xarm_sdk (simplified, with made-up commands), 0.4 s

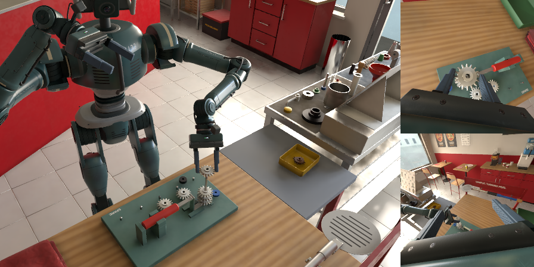R 438 -87 587, 69 62 -37, 70 -70 14, 110. L 535 150 187, 57 -24 -79, -37 -93 1, 54. Base. Camera 1228 -327 977, -67 43 -61, 50 86 5
right.set_servo_cartesian([438.3, -86.9, 587.3, 158.7, -66.8, 64.7])
right.set_gripper_position(850)
left.set_servo_cartesian([535.1, 149.7, 187.3, 179.2, -38.1, -21.4])
left.set_gripper_position(417)
base.move(0.0, 0.0, 0.0)

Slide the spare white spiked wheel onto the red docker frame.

right.set_servo_cartesian([438.5, -87.1, 587.1, 158.7, -66.8, 64.7])
left.set_servo_cartesian([534.4, 150.2, 178.1, 179.2, -38.1, -21.3])
left.set_gripper_position(372)
